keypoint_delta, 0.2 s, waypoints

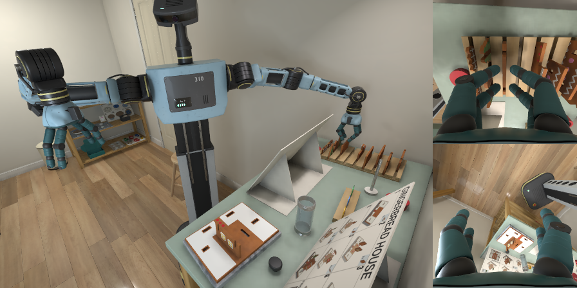R -397 243 498, 0 100 0, 27 0 96, 112, tips 19 -66 131, 19 66 131, -19 66 131, -19 -66 131. L 631 508 965, 0 100 0, 71 0 -71, 15, tips 19 15 131, 19 -15 131, -19 -15 131, -19 15 131. Base. Camera 606, -4 45 89, 100 8 0

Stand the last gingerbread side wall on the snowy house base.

R500500500500500500500500500t500500500i500500500 L499517500496500503503500497t500499500m500500500r500500500 B500500500
